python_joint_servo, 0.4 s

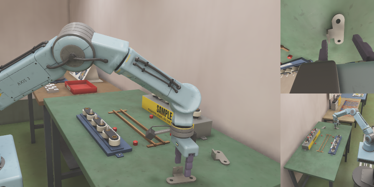R joints 44 53 24 74 -41 68 -19, 600 -320 49, 1 0 -100, -27 -96 0, 59. Torso joints 532. Base. Camera 132 -848 454, 50 82 -28, 86 -50 5
arm.servo_j([0.762, 0.918, 0.427, 1.289, -0.716, 1.183, -0.325])
arm.gripper.move(0.059)
torso.move(0.532)
base.move(0.000, 0.000, 0.000)

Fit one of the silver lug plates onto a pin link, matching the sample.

arm.servo_j([0.774, 0.951, 0.444, 1.306, -0.739, 1.137, -0.285])
